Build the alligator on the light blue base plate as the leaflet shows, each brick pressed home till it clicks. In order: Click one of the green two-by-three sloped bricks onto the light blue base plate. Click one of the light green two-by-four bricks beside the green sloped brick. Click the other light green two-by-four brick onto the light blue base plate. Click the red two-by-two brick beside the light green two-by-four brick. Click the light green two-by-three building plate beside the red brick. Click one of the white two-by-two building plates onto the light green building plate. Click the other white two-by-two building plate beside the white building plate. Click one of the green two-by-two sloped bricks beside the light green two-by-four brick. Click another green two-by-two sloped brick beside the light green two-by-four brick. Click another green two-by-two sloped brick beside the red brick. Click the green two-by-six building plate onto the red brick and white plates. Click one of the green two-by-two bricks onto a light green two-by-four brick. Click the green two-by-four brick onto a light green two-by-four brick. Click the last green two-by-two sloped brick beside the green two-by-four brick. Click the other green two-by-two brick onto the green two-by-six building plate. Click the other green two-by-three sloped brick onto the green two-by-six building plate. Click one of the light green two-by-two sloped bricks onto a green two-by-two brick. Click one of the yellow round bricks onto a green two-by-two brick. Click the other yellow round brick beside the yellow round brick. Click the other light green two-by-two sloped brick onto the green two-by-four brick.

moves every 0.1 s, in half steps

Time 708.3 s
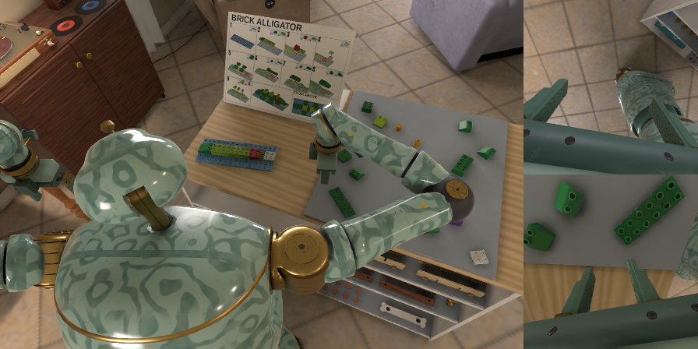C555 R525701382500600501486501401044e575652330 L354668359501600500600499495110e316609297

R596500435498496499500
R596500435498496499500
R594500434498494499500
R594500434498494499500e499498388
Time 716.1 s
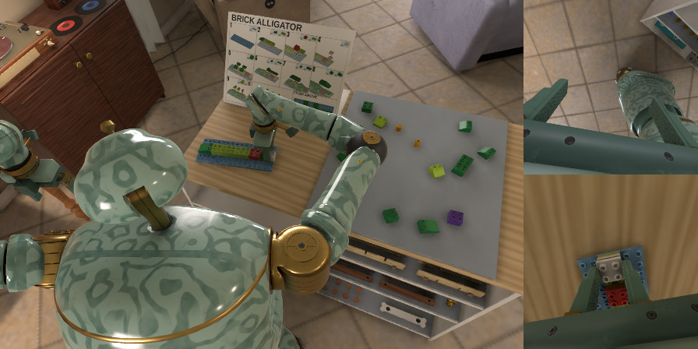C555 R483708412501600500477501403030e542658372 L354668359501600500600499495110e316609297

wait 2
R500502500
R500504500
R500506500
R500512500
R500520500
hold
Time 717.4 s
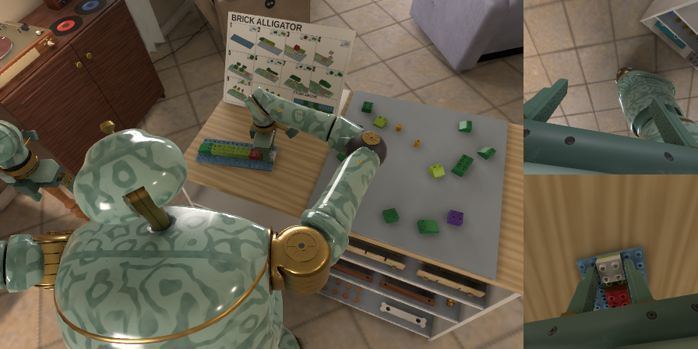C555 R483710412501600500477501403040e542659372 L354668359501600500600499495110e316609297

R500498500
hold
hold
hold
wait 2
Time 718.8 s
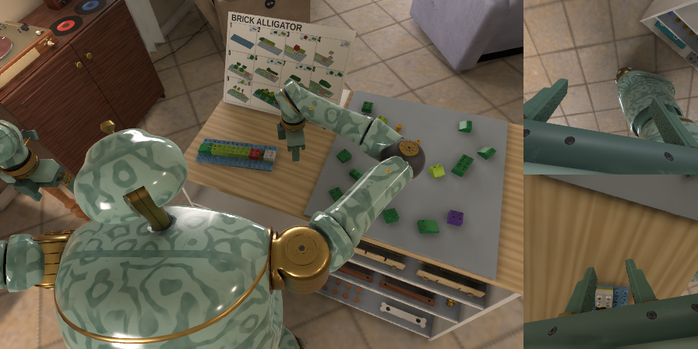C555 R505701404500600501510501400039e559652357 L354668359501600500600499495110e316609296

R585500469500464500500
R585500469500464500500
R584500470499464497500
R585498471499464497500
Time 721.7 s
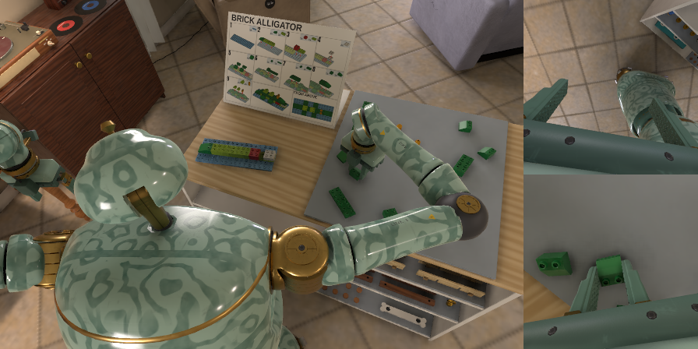C555 R546709390500600500565500424030e577652324 L354668359500600500600500495110e316609297

R462450513500492500500e492480529
R434456525500486500500
R416470534500482500500
R405484536500482500500
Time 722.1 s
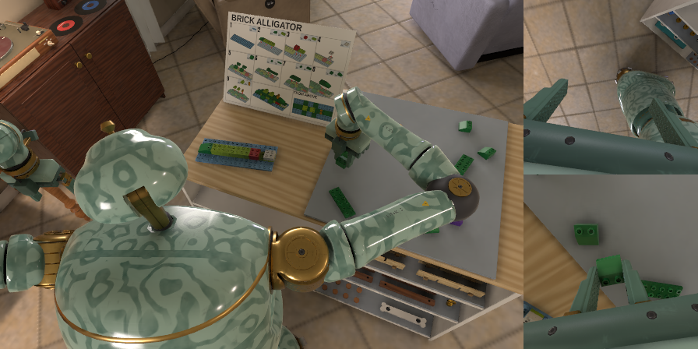C555 R534700395500600500572500430030e573648334 L354668359500600500600500495110e316609296

R398494539500482500500
R398498539500482500500
R398498539501482503500
R400498540501482503500
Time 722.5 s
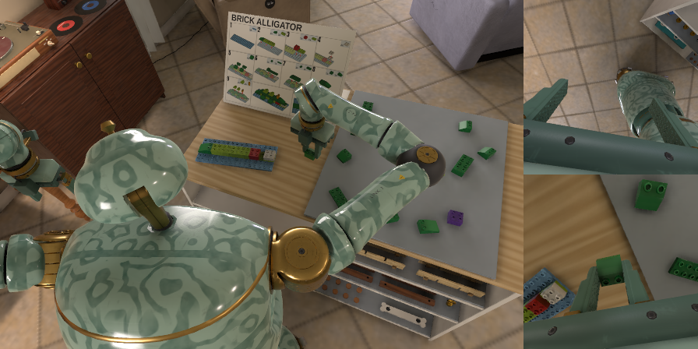C555 R512699403501600499580499440030e563647353 L354668359500600500600500495110e316609297

R398500539502482501500
R400500540502484501500
R400498540502482501500
R400498540502482501500
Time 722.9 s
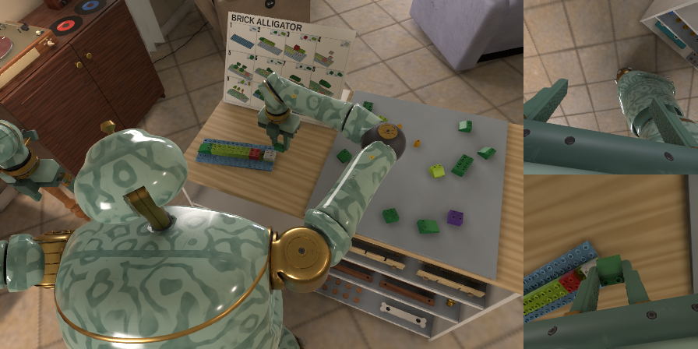C555 R490699412501600499588499452030e547647369 L354668359500600500600500495110e316609297

R400498540502482501500
R400500540502482501500
R401500538502482501500
R402500540502482501500
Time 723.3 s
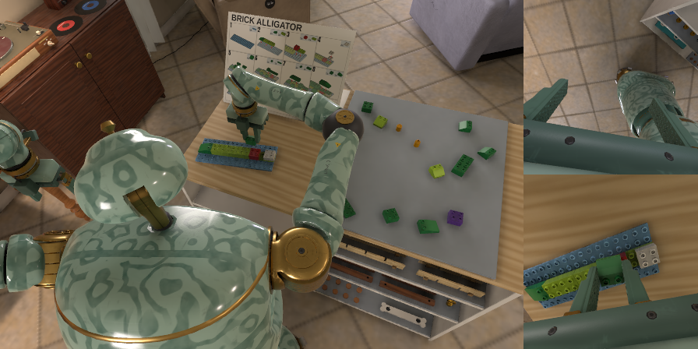C555 R468699421501600499593499464030e526646379 L354668359500600500600500495110e316609297

R405504539502484501500
R413512535502486501500
R432524528502488501500
R455532520502490501500
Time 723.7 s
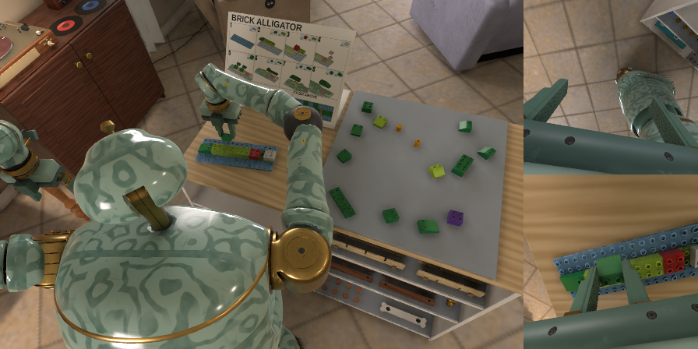C555 R449702429501600499597499475030e505647384 L354668359500600500600500495110e316609297

R478534511
R495530504
R502516501
hold
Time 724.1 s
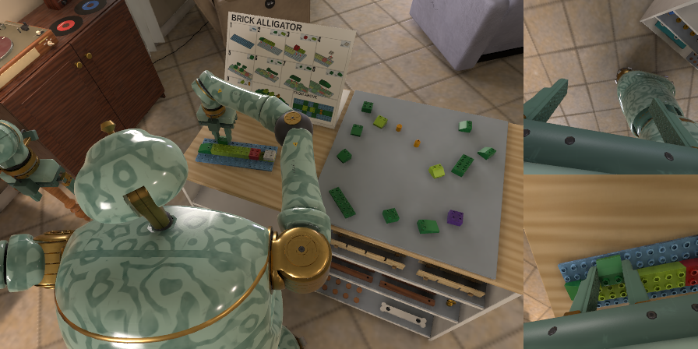C555 R446708430500600499597500477030e501651384 L354668359500600500600500495110e316609296

hold
R501506498
R501512496
R502510494
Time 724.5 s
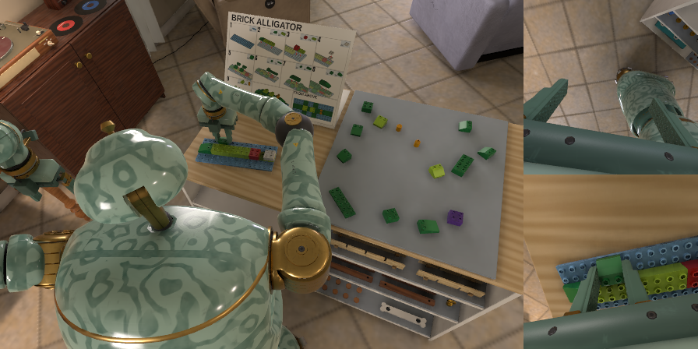C555 R446710430500600499597500477030e502652384 L354668359501600500600499495110e316609296

R502506497
R499502497
R498502499
R498504499
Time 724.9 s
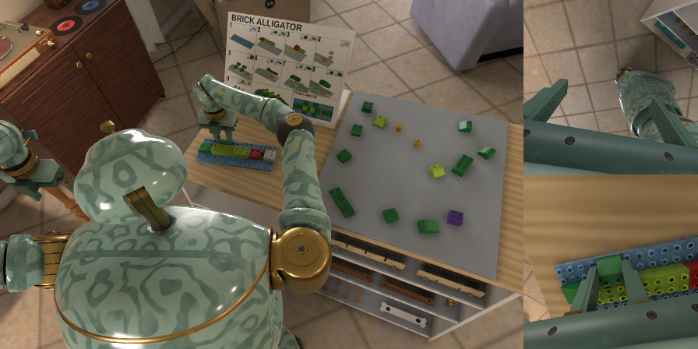C555 R446710429500600499597500477030e502652384 L354668359501600500600499495110e316609296

R500506500
R500514500
R500520500
R500518500
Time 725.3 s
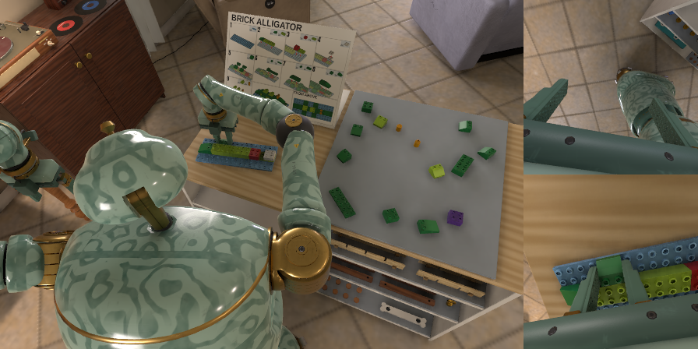C555 R446711429500600500597500477030e502653384 L354668359501600500600500495110e316609297

hold
hold
R502510501
R502504501500500500510
R500502500
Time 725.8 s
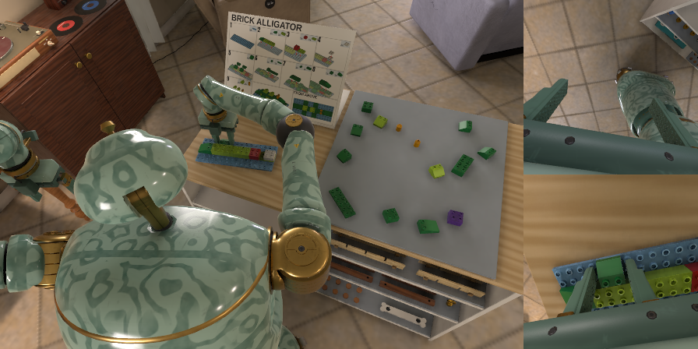C555 R446712430500600500597500477040e502653384 L354668359501600500600499495110e316610297

hold
R499496497
hold
hold
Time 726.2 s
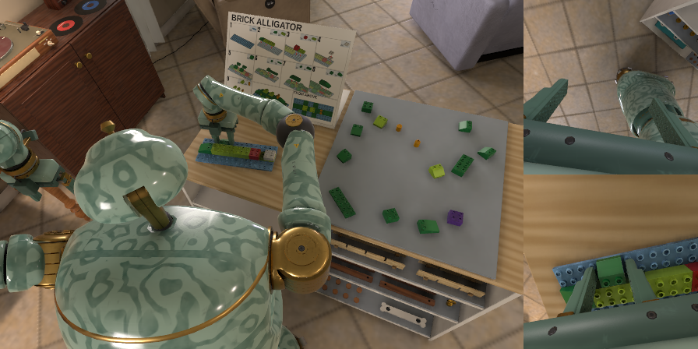C555 R446712429500600500597500477040e502653384 L354668359500600500600500495110e316609296

R501476498
R507454497
R536450498500502500500
R570462497
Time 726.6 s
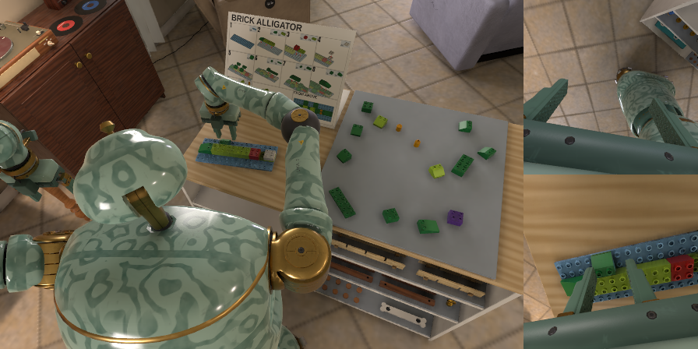C555 R451703429500600500597500476040e506648384 L354668359501600500600499495110e316609296

R594476494500504500500
R603486491
R607494486500504500500
R606498480498506499504
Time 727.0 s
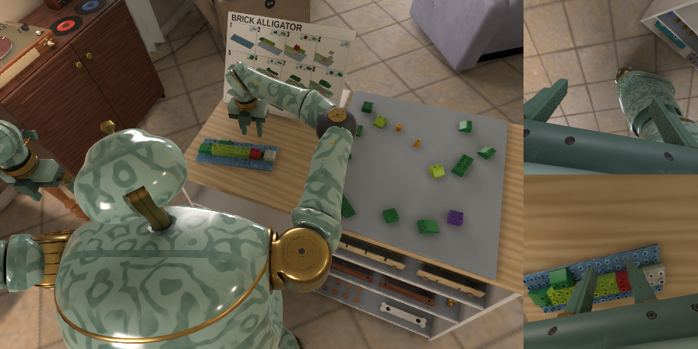C555 R474701427500600501596500473042e525646380 L354668359501600500600499495110e316610296

R606500476498506499500
R607500472500504500500
R605500470500504500500
R603498471498504499500
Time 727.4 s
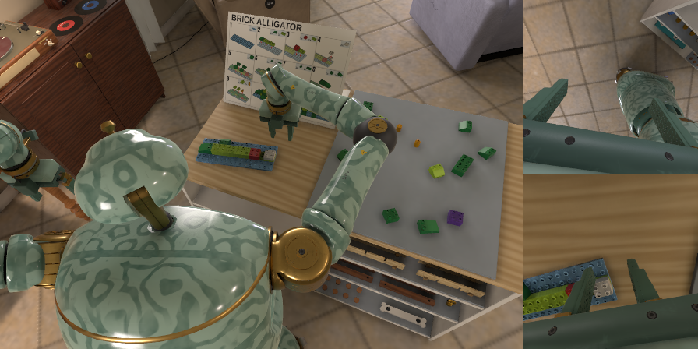C555 R497701421500600501595501470044e545646370 L354668359501600500600499495110e316610296

R605498475498506499500
R606500480
R606500490500504500500
R607500503500506500500
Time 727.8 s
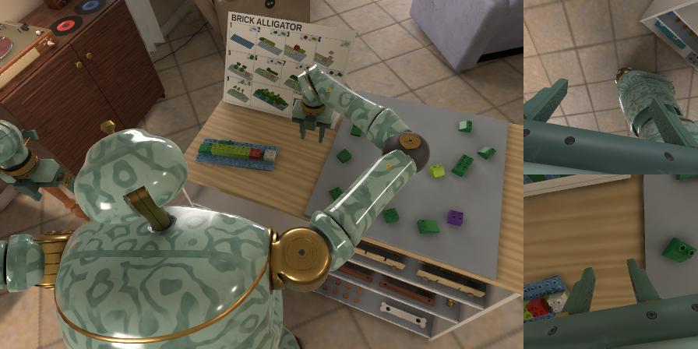C555 R520701418499600500594501466044e558646358 L354668359501600500600499495110e316610296

R606498515499506497500
R601498526499504497500
R594500533500504500500
R586502537500504500500
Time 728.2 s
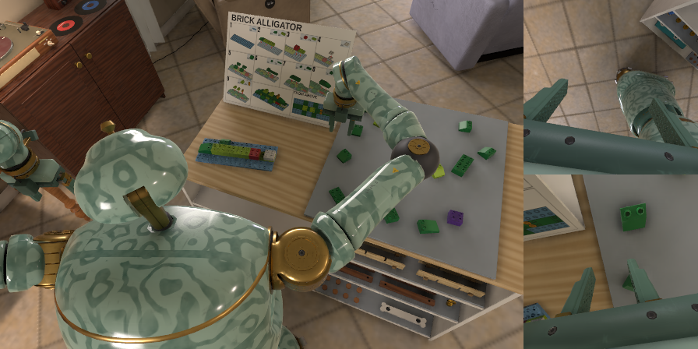C555 R541701424499600500593501463044e562646354 L354668359501600500600499495110e316609296

R574504537501504498500
R558506532
R539510522501502498500
R523514513
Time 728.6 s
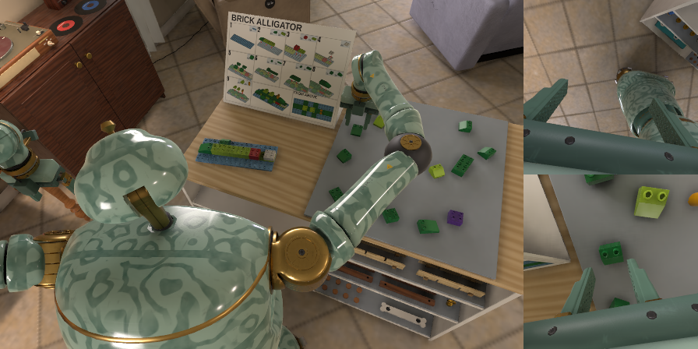C555 R553703429499600500592500461044e559646357 L354668359500600500600500495110e316609296

R510510507
hold
hold
hold
hold
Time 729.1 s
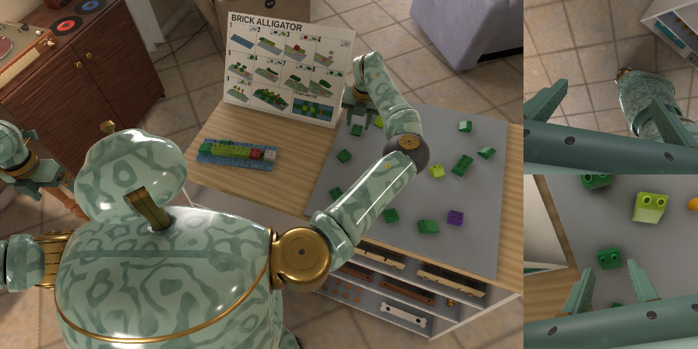C555 R553704430500600500592500461044e559647358 L354668359500600500600500495110e316609296

hold
R501516503500502500500
R502532504
R501532503500502500500
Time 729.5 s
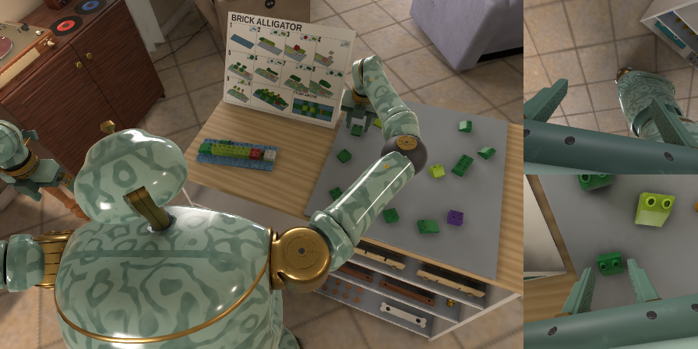C555 R553709431500600500592500460044e558649359 L354668359500600500600500495110e316609296

R500520500
R501508498
hold
hold
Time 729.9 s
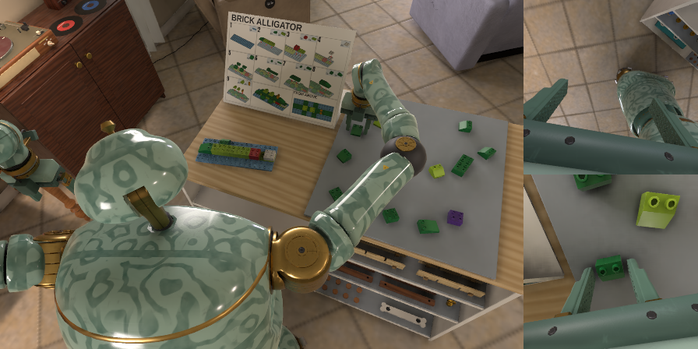C555 R554711431500600500592500460044e558650359 L354668359500600500600500495110e316609296

R500498500500500500460
R498498499500500500460
R499498497500500500469
R501498498
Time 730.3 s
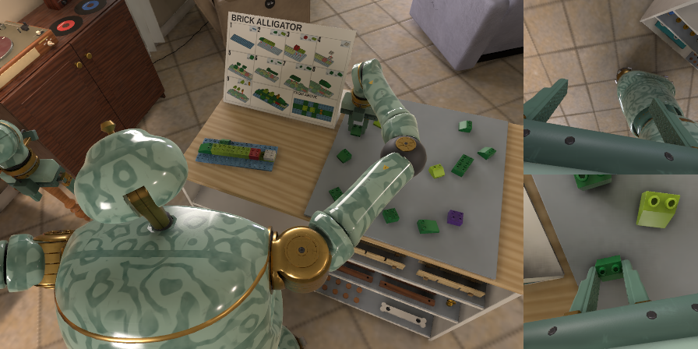C555 R553711431500600500592500460030e558650359 L354668359500600500600500495110e316609296

hold
hold
R497476498
R487454494
R460448480500498500500
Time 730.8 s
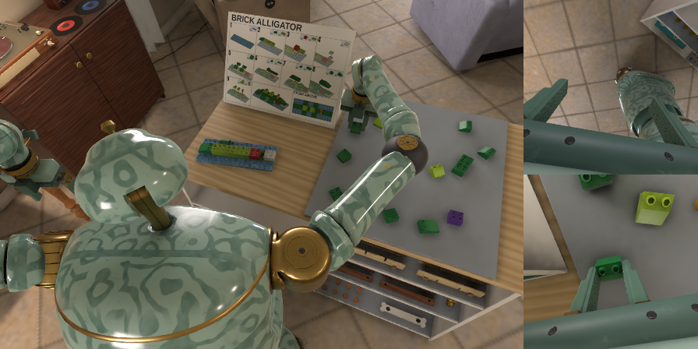C555 R552706430500600500592500460030e558648358 L354668359500600500600500495110e316609296

R431456467500496500500
R410470462500494500500
R401484461
R391494464497494501500
